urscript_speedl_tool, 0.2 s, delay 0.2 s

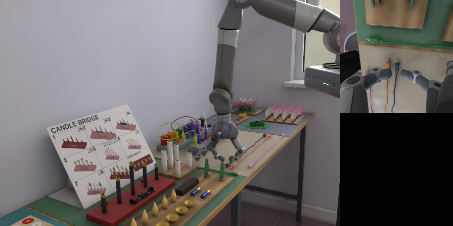R 220 543 1369, 7 100 -4, -85 8 52, 19, tips 0 -22 158, 30 124 157, 0 20 160, -30 125 157. Base. Camera 570, -1 23 97, 100 4 0

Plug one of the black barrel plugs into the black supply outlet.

speedl(in_tool([0.011, 0.017, 0.055, -0.03, 0.04, 0.13]), a=5)
rq_move(237)
set_thumb([0.000, 0.019, 0.000])
set_index([0.000, 0.000, 0.000])
set_middle([0.000, -0.025, 0.000])
set_ring([0.000, 0.000, 0.000])
set_base([0.000, 0.000, 0.00])
